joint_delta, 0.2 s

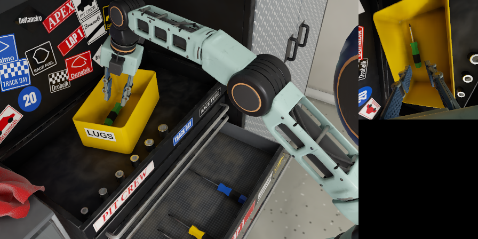R joints -40 50 -1 38 9 76 61, 568 492 300, 14 29 -95, -36 -87 -32, 37. Torso joints 433. Camera -199 389 909, 71 -7 -70, -17 -98 -8

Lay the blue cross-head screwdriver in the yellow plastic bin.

R505426507567486525433500
